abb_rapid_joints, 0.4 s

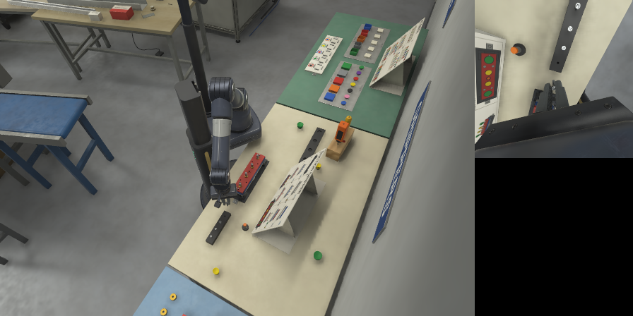R joints 120 46 81 0 54 -11, -186 -430 110, 0 0 -100, -95 32 0, 10. Torso joints 577. Base. Camera -300 -1100 1356, 17 57 -81, 92 -39 -9
MoveAbsJ [119.7,45.8,80.5,0.1,53.6,-11.3], vmax, fine, tool0;
g_MoveTo 9.6;
Set_torso [576.6];
Set_base [0.0,0.0,0.0];

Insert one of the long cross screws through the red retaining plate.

MoveAbsJ [114.1,32.0,95.5,0.0,52.6,-14.1], vmax, fine, tool0;
g_MoveTo 0.0;
Set_base [0.0,0.1,0.0];
